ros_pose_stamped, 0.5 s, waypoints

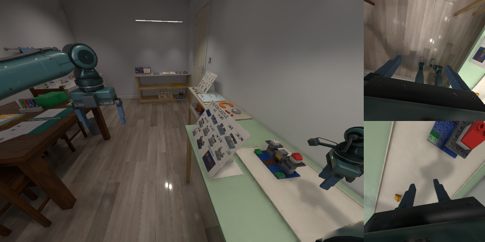R 294 -599 142, 0 -1 -100, 62 -79 1, 46. L 533 184 345, 0 0 -100, 0 -100 0, 110. Base. Camera 118 -17 570, 85 -16 -51, -19 -98 0
right_pose: {position: {x: 0.2940, y: -0.5989, z: 0.1423}, orientation: {x: 0.945, y: 0.327, z: -0.003, w: 0.004}}
right_gripper: {position: 0.0458}
left_pose: {position: {x: 0.5331, y: 0.1838, z: 0.3450}, orientation: {x: 1.000, y: 0.000, z: 0.000, w: 0.000}}
left_gripper: {position: 0.1100}
base: {forward: 0.0000, left: 0.0000, turn_left: 0.000}

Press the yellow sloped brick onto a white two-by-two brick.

right_pose: {position: {x: 0.2230, y: -0.5763, z: 0.1182}, orientation: {x: 0.869, y: 0.495, z: -0.002, w: 0.004}}
left_pose: {position: {x: 0.5332, y: 0.1837, z: 0.3450}, orientation: {x: 1.000, y: 0.000, z: 0.000, w: 0.000}}
